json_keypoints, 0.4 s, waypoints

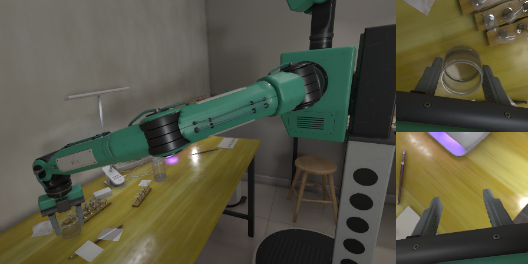R 707 -250 886, 34 62 -71, 88 -48 0, 60. L 622 721 786, -1 1 -100, -32 -95 -1, 55. Base. Camera -62 921 1234, 57 -77 -29, -81 -58 -7
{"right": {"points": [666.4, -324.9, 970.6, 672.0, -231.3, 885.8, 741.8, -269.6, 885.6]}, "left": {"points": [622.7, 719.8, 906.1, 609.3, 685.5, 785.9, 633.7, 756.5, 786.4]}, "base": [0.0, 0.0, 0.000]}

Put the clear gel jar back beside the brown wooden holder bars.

{"right": {"points": [665.7, -325.0, 970.1, 672.1, -231.2, 885.6, 741.6, -270.0, 885.3]}, "left": {"points": [622.2, 718.8, 898.4, 610.3, 689.2, 778.2, 631.5, 750.9, 778.6]}, "base": [-0.7, -0.6, 0.001]}
